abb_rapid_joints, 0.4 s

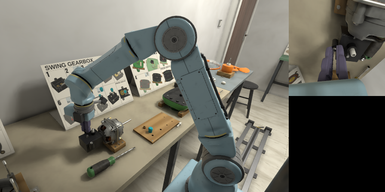R joints -22 25 7 103 -20 61 -99, 490 224 89, 0 0 -100, -92 -39 0, 8. Torso joints 365. Base. Camera 16 458 509, 57 -67 -47, -73 -68 7
MoveAbsJ [-22.3,24.8,6.8,103.0,-19.7,61.2,-99.2], vmax, fine, tool0;
g_MoveTo 7.5;
Set_torso [364.6];
Set_base [0.0,0.0,0.0];

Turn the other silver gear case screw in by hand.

MoveAbsJ [-31.1,25.0,-4.4,102.7,-14.3,61.2,-53.5], vmax, fine, tool0;
g_MoveTo 0.0;
Set_base [0.1,0.0,0.0];
